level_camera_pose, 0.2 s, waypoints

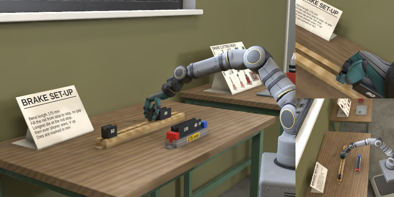R 8 441 1795, -23 93 -27, -78 -1 63, 16, tips 12 19 105, 12 58 105, 6 37 53. Base. Camera 1358, 0 20 98, 100 0 0
R502610699477593473422499563016t500500500i500500500m500500500 B500500500

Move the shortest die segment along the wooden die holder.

R502612699477594474422499563001t501516496i502484495
